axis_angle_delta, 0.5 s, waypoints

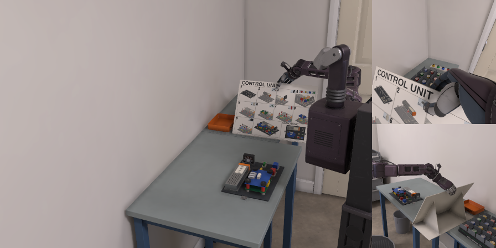R 563 -553 255, 57 23 -79, 37 -93 0, 30, tips 13 18 104, 17 60 105, 3 60 105, -10 61 102, -23 63 92. Base. Camera -435 1341 992, 60 -68 -41, -76 -64 -5

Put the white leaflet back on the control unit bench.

position: 0.0 0.0 0.0; gripper: 1.1; thumb: 0.0 0.8 0.0; index: 0.0 -1.0 0.0; middle: 0.0 -1.1 0.0; ring: 0.0 -1.0 0.0; little: 0.0 -1.0 0.0
base: 0.0 0.0 0.0
